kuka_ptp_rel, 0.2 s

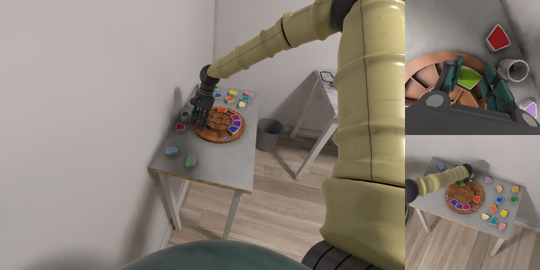R joints 126 31 29 97 -38 -47 -77, 773 -211 43, -6 25 -97, 98 21 0, 48. Torso joints 536. Base. Camera 128 -25 608, 68 -22 -70, -30 -95 0

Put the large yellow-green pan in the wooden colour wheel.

PTP_REL {A1 0.06, A2 0.05, A3 -0.06, A4 0.05, A5 -0.12, A6 0.28, A7 0.02}
GRIP(63.2)
